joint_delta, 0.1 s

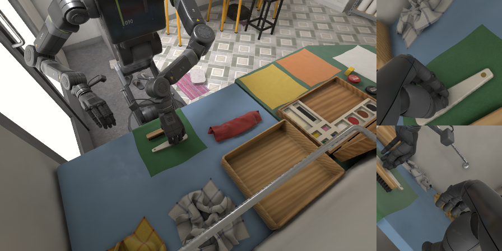R joints -31 45 11 134 13 -25 20, 392 -305 82, 62 0 -79, 75 31 59, 60, tips 15 9 124, 21 84 126, 4 85 125, -13 85 122, -27 83 111. L joints 71 -5 -84 63 32 -72 70, 563 -121 24, 0 0 -100, -100 8 0, 0, tips 14 -41 125, 21 -52 125, 4 -53 125, -12 -51 122, -28 -53 109. Torso joints 266. Base. Camera 926 -244 663, -50 28 -82, 52 85 -2

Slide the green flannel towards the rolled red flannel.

R501501500500501499500501t500500500i500500500m500500500r500500500l499504498 L496499496495498504500500t501505500i500494500m500494500r500495501l500494501 B500500500
